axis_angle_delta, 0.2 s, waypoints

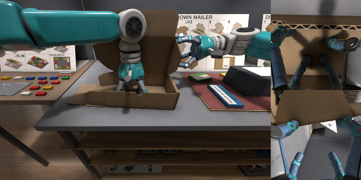R 540 -134 143, 10 98 -18, 71 5 70, 81, tips 0 -48 123, 54 0 121, 0 47 123, -47 0 123. L 457 12 13, -2 -1 -100, -67 74 0, 40, tips 0 30 121, 57 0 122, 0 -23 119, -21 0 119. Base. Head 0 36. Camera 163 -1 241, 81 0 -58, 0 -100 0

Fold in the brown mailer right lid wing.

right position: -0.3 0.4 0.0; rotation: -0.63 -0.71 0.31 0.2; gripper: 7.2; thumb: 0.0 0.5 0.0; index: -0.6 0.0 0.1; middle: 0.0 -0.7 -0.1; ring: 0.8 0.0 0.0
left position: 0.3 0.7 -1.6; rotation: 0.54 -0.54 0.65 1.6; gripper: 3.6; thumb: 0.0 -0.1 0.1; index: -2.4 0.0 -0.1; middle: 0.0 -0.1 0.1; ring: -0.3 0.0 0.1
base: 0.0 0.0 0.0
head: 0.7 -0.6
